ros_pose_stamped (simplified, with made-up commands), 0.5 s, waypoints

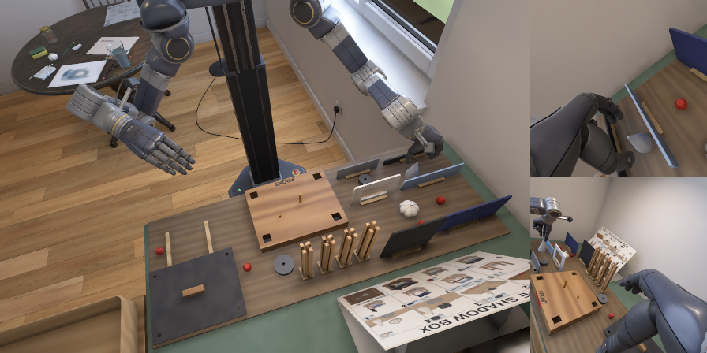R 410 -274 1157, 13 39 -91, 78 53 34, 96, tips 15 -12 123, 21 106 124, 4 106 125, -13 107 122, -28 104 102. L 504 405 960, 0 0 -100, -1 -100 0, 54, tips 15 -13 124, 24 -81 125, 7 -81 125, -10 -40 66, -21 -39 60. Base. Camera 953 -127 1708, -59 7 -80, 27 95 -12
right_pose: {position: {x: 0.4104, y: -0.2744, z: 1.1566}, orientation: {x: -0.437, y: -0.875, z: -0.207, w: 0.028}}
right_gripper: {position: 0.0960}
right_thumb: {thumb_x: 0.0150, thumb_y: -0.0120, thumb_z: 0.1231}
right_index: {index_x: 0.0211, index_y: 0.1056, index_z: 0.1242}
right_middle: {middle_x: 0.0040, middle_y: 0.1063, middle_z: 0.1253}
right_ring: {ring_x: -0.0125, ring_y: 0.1067, ring_z: 0.1216}
right_little: {little_x: -0.0281, little_y: 0.1044, little_z: 0.1022}
left_pose: {position: {x: 0.5036, y: 0.4045, z: 0.9600}, orientation: {x: -1.000, y: 0.004, z: 0.002, w: 0.000}}
left_gripper: {position: 0.0535}
left_thumb: {thumb_x: 0.0151, thumb_y: -0.0125, thumb_z: 0.1243}
left_index: {index_x: 0.0237, index_y: -0.0809, index_z: 0.1253}
left_middle: {middle_x: 0.0065, middle_y: -0.0813, middle_z: 0.1252}
left_ring: {ring_x: -0.0098, ring_y: -0.0402, ring_z: 0.0663}
left_little: {little_x: -0.0214, little_y: -0.0394, little_z: 0.0599}
base: {forward: 0.0000, left: 0.0000, turn_left: 0.000}

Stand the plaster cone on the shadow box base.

right_pose: {position: {x: 0.4103, y: -0.2743, z: 1.1566}, orientation: {x: -0.437, y: -0.875, z: -0.206, w: 0.028}}
left_pose: {position: {x: 0.5018, y: 0.4050, z: 0.8731}, orientation: {x: -1.000, y: 0.000, z: -0.001, w: 0.000}}
left_thumb: {thumb_x: 0.0152, thumb_y: -0.0122, thumb_z: 0.1243}
left_index: {index_x: 0.0237, index_y: -0.0811, index_z: 0.1254}
left_middle: {middle_x: 0.0068, middle_y: -0.0812, middle_z: 0.1254}
left_ring: {ring_x: -0.0099, ring_y: -0.0403, ring_z: 0.0663}
left_little: {little_x: -0.0211, little_y: -0.0394, little_z: 0.0600}
base: {forward: -0.0002, left: -0.0002, turn_left: 0.000}
